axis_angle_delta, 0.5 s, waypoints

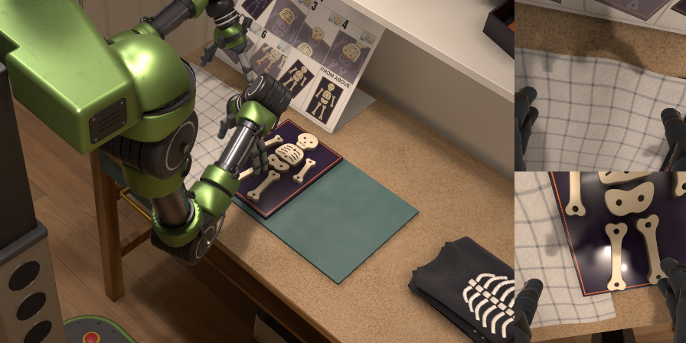R 511 -40 888, 0 0 -100, -10 -100 0, 125, tips 0 -72 147, 12 71 148, -12 70 148. L 679 168 897, 0 0 -100, 8 -100 0, 126, tips 0 75 145, 12 -74 147, -12 -74 147. Base. Camera -484 -903 2248, 53 43 -73, 69 -72 7

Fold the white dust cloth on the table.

right position: -1.3 2.7 -0.4; gripper: 10.6; thumb: 0.0 1.0 -0.1; index: 0.0 -0.9 -0.1; middle: 0.0 -0.9 -0.1
left position: -0.1 -1.1 -1.0; rotation: -0.04 0.11 -0.99 0.5; gripper: 10.7; thumb: 0.0 -1.2 0.0; index: 0.0 1.3 0.0; middle: 0.0 1.3 0.0
base: 0.0 0.0 0.0
